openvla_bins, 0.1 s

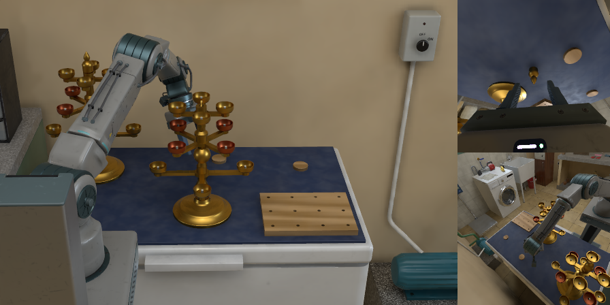R -94 -15 1906, 28 94 20, 70 -34 63, 55. Base. Camera 1019, 1 -87 -49

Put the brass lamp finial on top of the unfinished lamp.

129 131 129 127 128 129 129 128 128 128
